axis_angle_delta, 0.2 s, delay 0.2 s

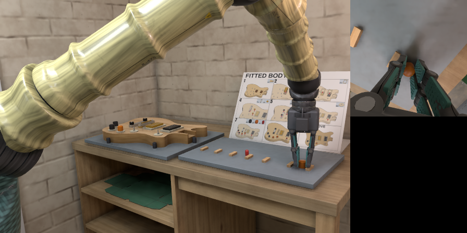R 698 -650 926, 1 1 -100, 9 -100 -1, 19. Camera -277 -815 1257, 84 51 -20, 50 -86 -6

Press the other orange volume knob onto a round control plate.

position: 0.2 1.5 5.4; rotation: -0.76 -0.57 0.32 0.1; gripper: 0.0
